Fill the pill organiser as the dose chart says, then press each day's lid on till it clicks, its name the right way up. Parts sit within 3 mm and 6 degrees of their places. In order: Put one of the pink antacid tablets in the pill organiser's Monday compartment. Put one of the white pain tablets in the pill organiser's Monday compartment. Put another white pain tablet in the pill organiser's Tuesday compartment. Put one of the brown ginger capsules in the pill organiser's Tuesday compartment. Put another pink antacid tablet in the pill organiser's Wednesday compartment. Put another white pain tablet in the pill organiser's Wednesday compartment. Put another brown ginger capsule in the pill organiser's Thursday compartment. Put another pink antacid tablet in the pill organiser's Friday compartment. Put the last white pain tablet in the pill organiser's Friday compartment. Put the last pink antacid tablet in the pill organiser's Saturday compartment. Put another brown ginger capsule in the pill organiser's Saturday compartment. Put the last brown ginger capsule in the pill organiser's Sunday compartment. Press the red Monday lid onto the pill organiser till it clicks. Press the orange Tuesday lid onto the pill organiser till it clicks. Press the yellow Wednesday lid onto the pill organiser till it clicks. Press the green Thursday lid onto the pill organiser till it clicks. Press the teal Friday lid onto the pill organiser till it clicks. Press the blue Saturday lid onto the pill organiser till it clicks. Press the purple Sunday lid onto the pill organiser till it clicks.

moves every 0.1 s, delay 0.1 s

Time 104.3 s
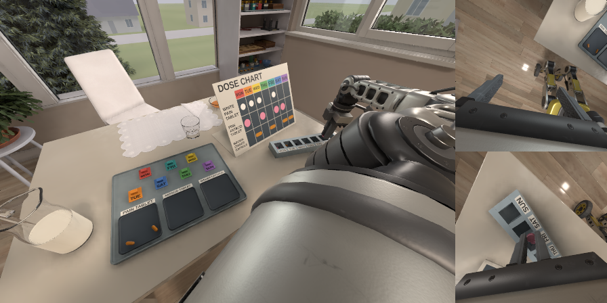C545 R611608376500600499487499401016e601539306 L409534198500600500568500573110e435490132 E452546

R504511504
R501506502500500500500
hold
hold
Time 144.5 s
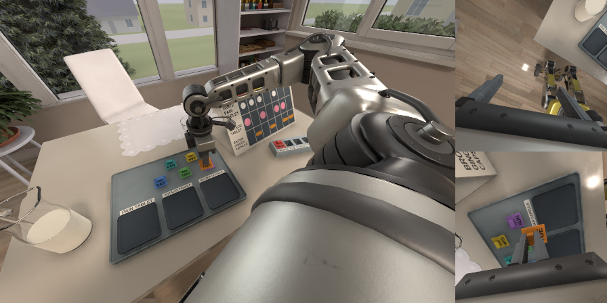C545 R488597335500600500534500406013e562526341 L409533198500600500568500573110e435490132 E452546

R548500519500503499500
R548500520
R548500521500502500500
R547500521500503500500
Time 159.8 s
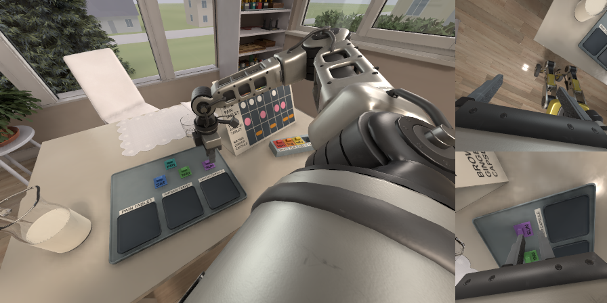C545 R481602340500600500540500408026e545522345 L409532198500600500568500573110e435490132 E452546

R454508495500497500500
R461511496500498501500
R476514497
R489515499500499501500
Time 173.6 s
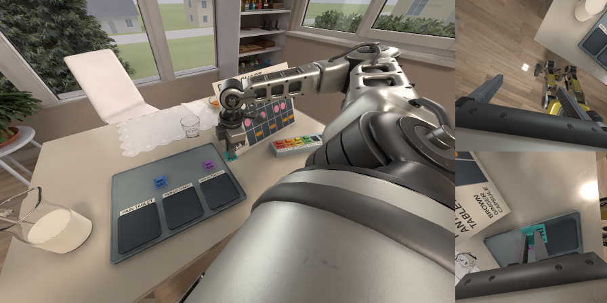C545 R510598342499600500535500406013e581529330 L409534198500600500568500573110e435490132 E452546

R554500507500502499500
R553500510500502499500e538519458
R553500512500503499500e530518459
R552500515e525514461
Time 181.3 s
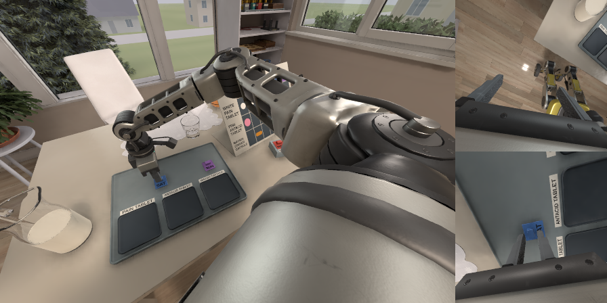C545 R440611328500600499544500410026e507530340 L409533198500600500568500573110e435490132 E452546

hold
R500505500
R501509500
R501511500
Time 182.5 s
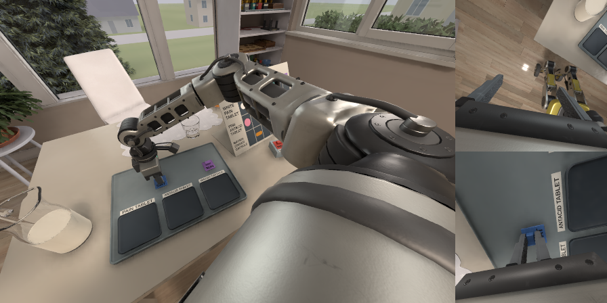C545 R441616328500600500544500410014e506532339 L409533198500600500568500573110e435490132 E452546

R500500500500500500497
R500499500
R501491500500500500497
R504480501
R516471504500501500500
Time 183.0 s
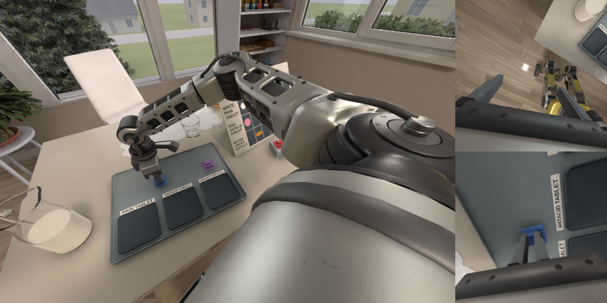C545 R441611328500600500544500410013e508530340 L409533198500600500568500573110e435490132 E452546

R530467507500502499497
R541472510e544480512
R548481512499502500500e550485510
R552489513499502500500
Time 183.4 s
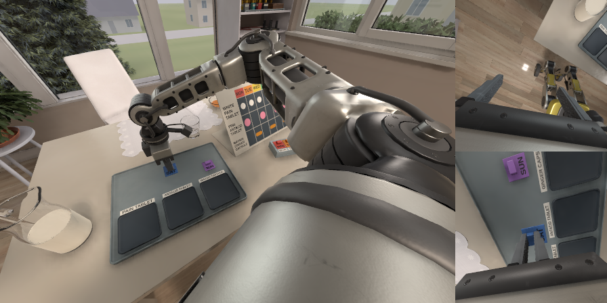C545 R458599332500600500541500409013e526522345 L409533198500600500568500573110e435490132 E452546

R553494513500502499500
R553497513500502499500
R554499513500502499500
R554500513500502499500
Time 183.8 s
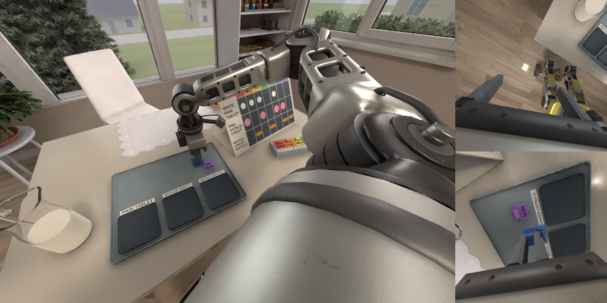C545 R482598337500600500538500408013e552523344 L409533198500600500568500573110e435490132 E452546

R553500513500502500500
R552500514500502500500
R553500515500502499500
R553500515500502499500
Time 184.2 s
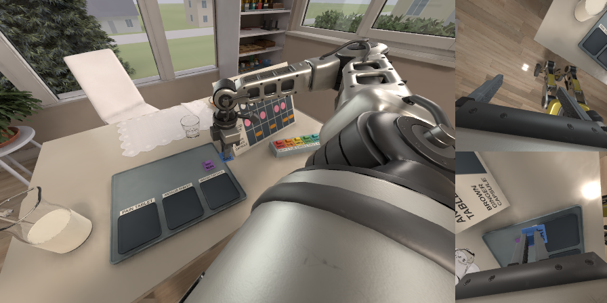C545 R506597343500600500535500406013e576528334 L409533198500600500568500573110e435490132 E452546

R552500515500502499500
R552500517500502500500
R552501517500502500500e533518463
R552501517500502499500
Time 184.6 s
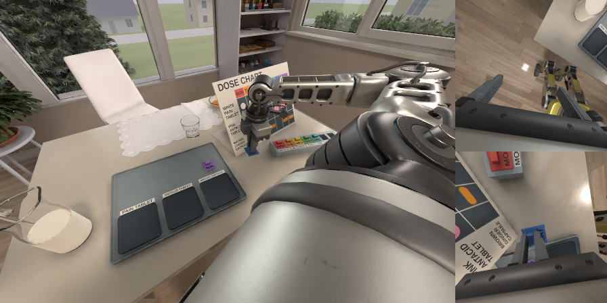C545 R530598349500600500533500405013e594535317 L409533198500600500568500573110e435490132 E452546

R551500518500502499500
R551500519500502499500
R551500519500502500500e513509475
R551500520500502500500e510508479
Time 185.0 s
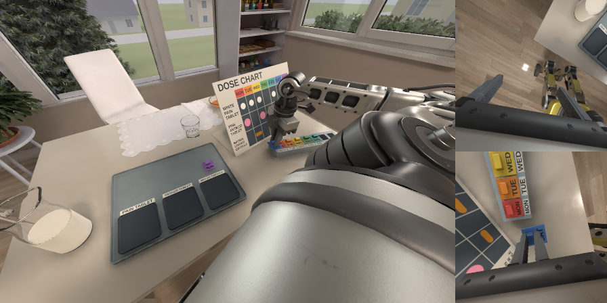C545 R553598357500600500530500404013e602540304 L409534198500600500568500573110e435490132 E452546

R550500520500502499500e506503487
R550500521500502499500e504501491
R550500522500502499500e502501495
R550500522501502500500e500499501
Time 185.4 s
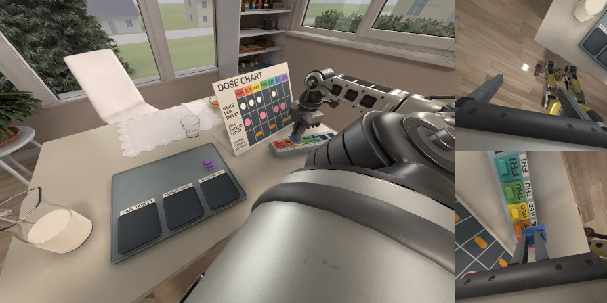C545 R576598366500600499526499404013e604541300 L409534198500600500568500573110e435490132 E452546

R550501522501502500500e499497504
R550501522501502499500e497497508
R549502522500502499500e494496513
R546504521e491497518
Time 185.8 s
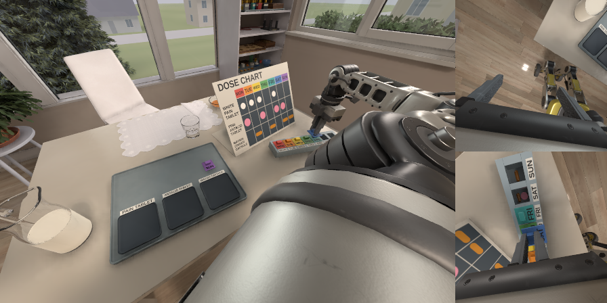C545 R598598375499600499523500403013e602540303 L409533198500600500568500573110e435490132 E452546

R540507519501501499500e490498520
R526511513501501499500
R513514507
R504511504
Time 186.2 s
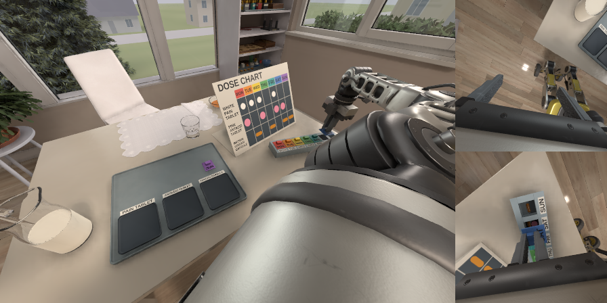C545 R611603380500600499522500402013e599539310 L409534198500600500568500573110e435490132 E452546

R500506502
hold
hold
hold
hold
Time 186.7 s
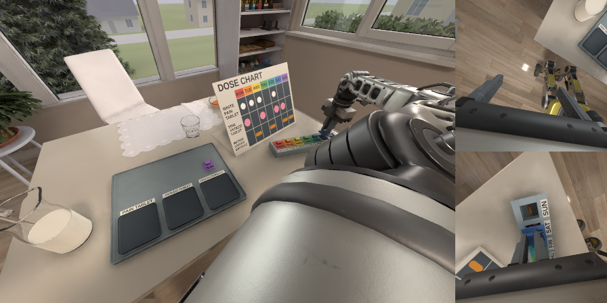C545 R611605380500600500522500402013e599539310 L409534198500600500568500573110e435490132 E452546

R501505500
R501510500
R500510501
R500509500
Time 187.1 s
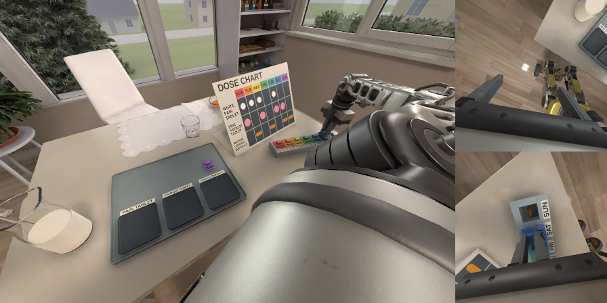C545 R611608380500600500522500402013e598540311 L409534198500600500568500573110e435490132 E452546

R500508500
R500509500
R500513500
R500519500500501500500
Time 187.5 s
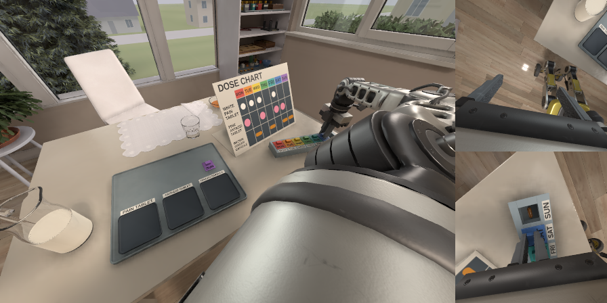C545 R612611381501600500522500402014e598540313 L409534198500600500568500573110e435490132 E452546

R500519500
hold
hold
R500510500
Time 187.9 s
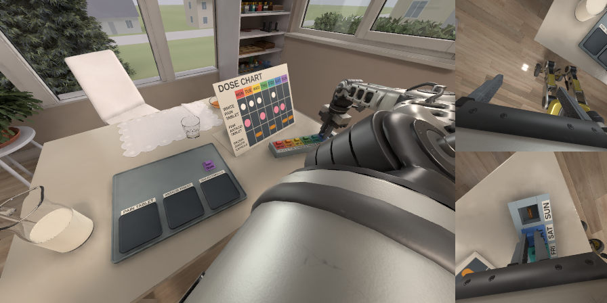C545 R612611382501600500522500402014e597540314 L409535198500600501568499573110e435490133 E452546

R500502500499501502512
R499501501
hold
R500501500
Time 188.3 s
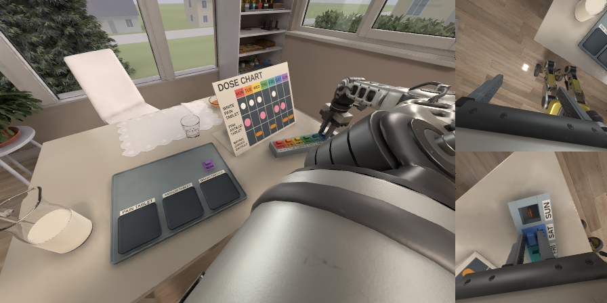C545 R611610381500600499521499402026e597539312 L409534198500600500568500573110e435490132 E452546

R499499500
R498493499e502504495
R494486497e505502491
R479485489500499500500e511500483
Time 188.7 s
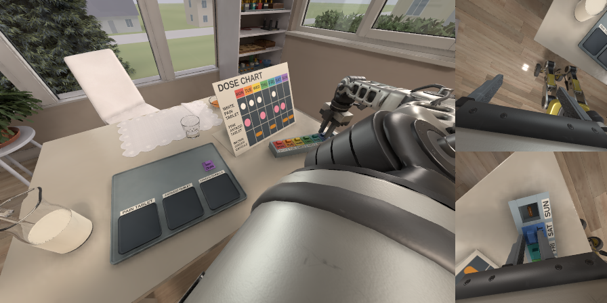C545 R610607380499600500521500402026e598540310 L409534198500600500568500573110e435490132 E452546

R465488481500498500500e514501476
R457491477500498500500e512502476
R454495476500497500500e509502481
R453498476500497501500e506503486
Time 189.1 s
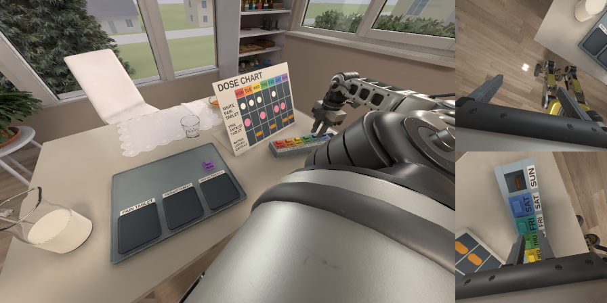C545 R592603371500600500525500403026e603541300 L409533198500600500568500573110e435490132 E452546

R454499476499498501500e504502490
R454500476499498501500e502500495
R453501476499497501500e501500498
R453501476500497500500e499500502
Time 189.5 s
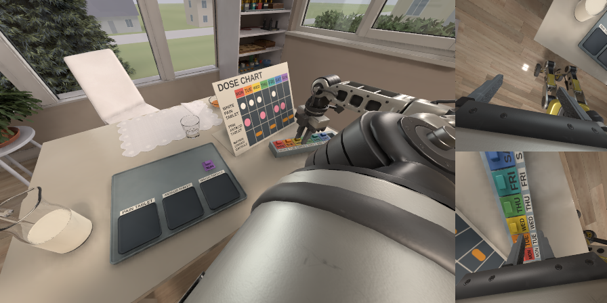C545 R571602361499600500528500404026e605541297 L409533198500600500568500573110e435490132 E452546

R453500477500497500500e497500507
R452500478e495499512
R452500479499498501500e492497518
R452500481499497501500e490493523
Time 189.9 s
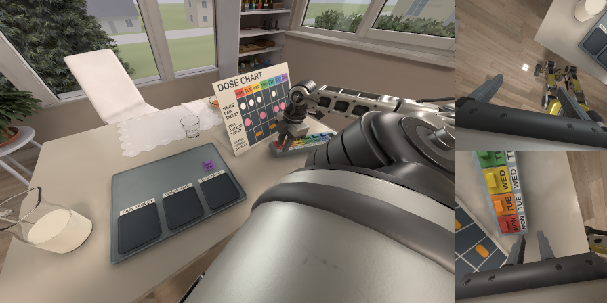C545 R550603351500600500532500405026e603540302 L409533198500600500568500573110e435490132 E452546

R451501482500497501500e485494528
R451501483500497500500
R451500485500497500500
R450500487
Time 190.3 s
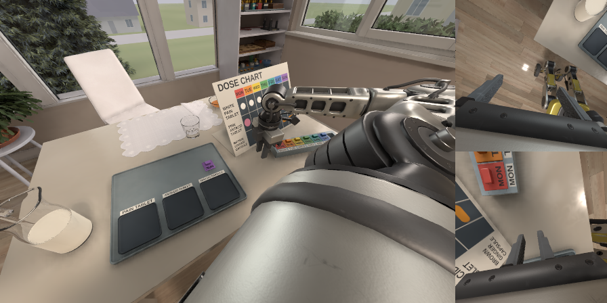C545 R528603344500600500536500407026e594536317 L409533198500600500568500573110e435490132 E452546

R450499491500498501500
R449500495499497501500
R448501500499497501500
R448501504500497500500
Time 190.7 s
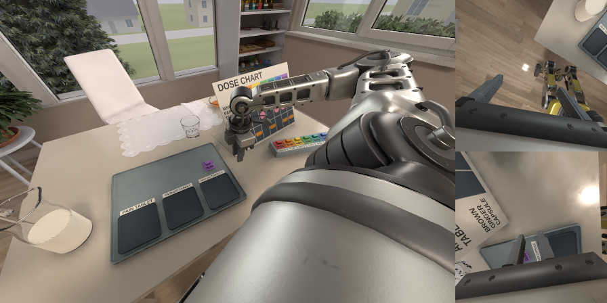C545 R505603342499600499540499408026e574528335 L409534198500600500568500573110e435490132 E452546

R450503507500497500500
R454507507500498501500
R461511506500498501500
R476515504
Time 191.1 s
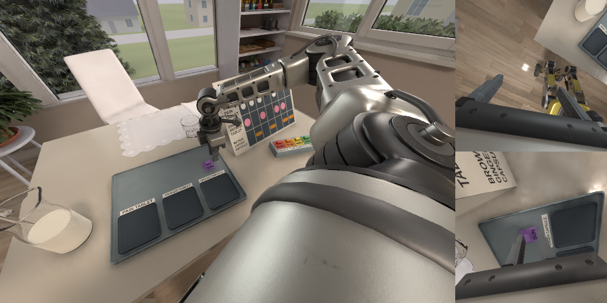C545 R485606346500600499543499410026e552525344 L409534198500600500568500573110e435490132 E452546

R490516502
R498511501
R500505501
hold
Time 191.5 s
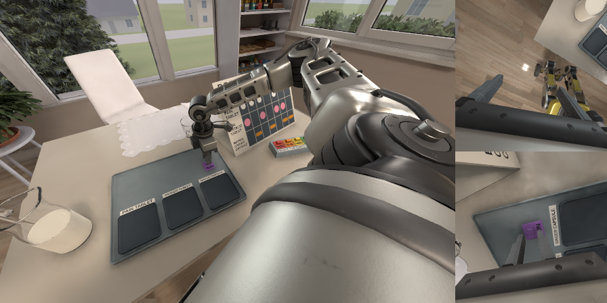C545 R482611346499600499544499410026e549527345 L409534198500600500568500573110e435490132 E452546

hold
hold
R501505500501500500500
R501509500
R501510500501499499500
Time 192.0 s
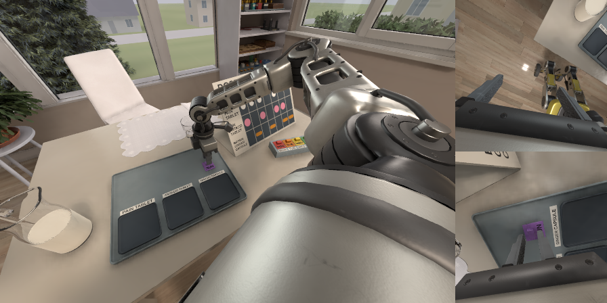C545 R483613346499600500544500410026e548527345 L409534198500600500568500573110e435490132 E452546

R500509500501500499497
R500507500500500500500
R500504500500500500497
hold
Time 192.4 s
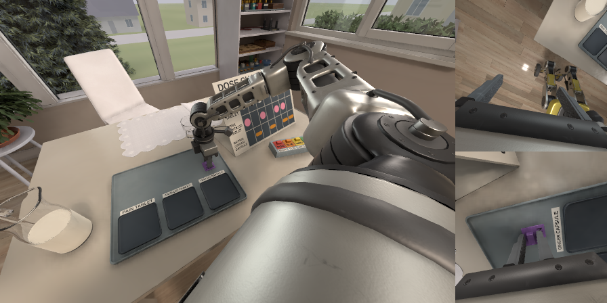C545 R483616346500600500544500410020e547528345 L409534198500600500568500573110e435490132 E452546

R500500500500500500497
hold
R500500500500500500497
hold
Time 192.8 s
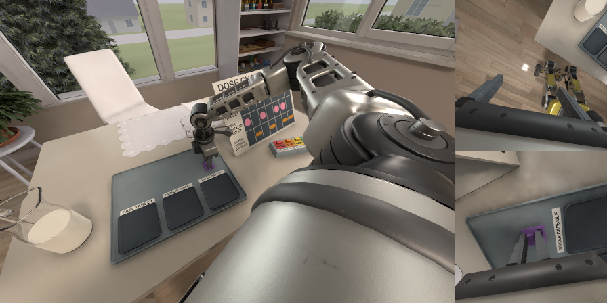C545 R483616346500600501544500410014e547528345 L409534198500600500568500573110e435490132 E452546

R500500500500500500497
R500498500
R500491499499500500497
R502481499
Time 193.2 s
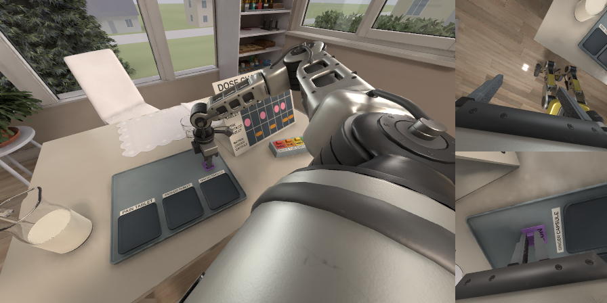C545 R483614346500600500544500410013e548528345 L409534198500600500568500573110e435490132 E452546

R512469499500501501497
R524463497500502501500
R536469495500503500500
R545480494
